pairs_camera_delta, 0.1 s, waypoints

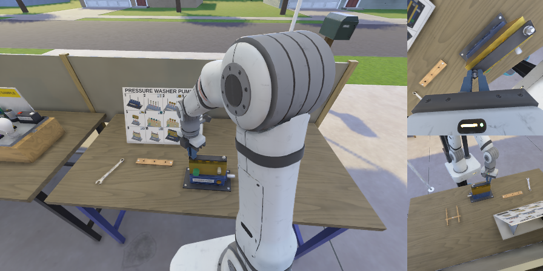R -48 80 688, 0 74 67, 75 45 -50, 12. Base. Camera 703, 0 -74 -67

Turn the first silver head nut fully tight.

position x=+0 y=+0 z=+0 rotation rx=+0.0 ry=+0.9 rz=+0.9 grip=+10 | base forward=+0 left=+0 turn_left=+0.0
